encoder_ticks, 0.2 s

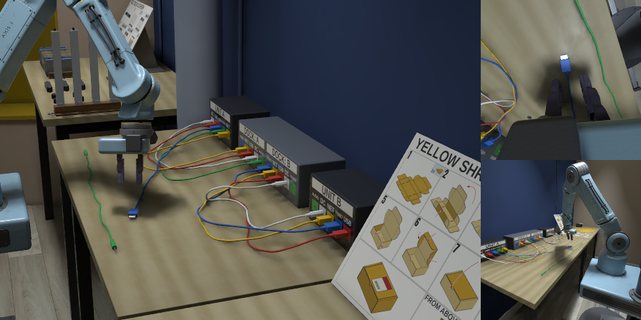R joints -17 31 -51 125 6 38 57, 406 -201 82, -9 -24 -97, -94 34 0, 27. Torso joints 407. Base. Camera 125 -1620 608, 32 89 -32, 94 -34 0
1858,2398,1470,3474,2120,2478,2701,27,407,0,0,2048

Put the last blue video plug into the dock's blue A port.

1871,2411,1483,3476,2137,2463,2702,27,407,0,0,2048
